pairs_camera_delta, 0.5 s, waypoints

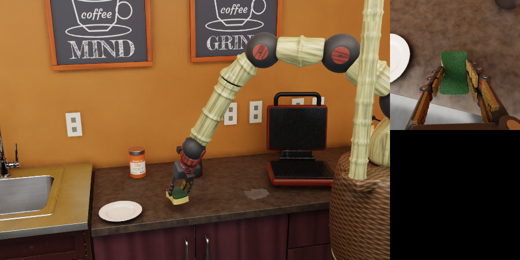R -68 242 1652, -24 65 73, 90 -15 42, 49. Camera 1664, -2 -96 -29

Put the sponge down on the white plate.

position x=-129 y=+11 z=-22 rotation rx=-0.3 ry=-11.1 rz=-2.9 grip=-1
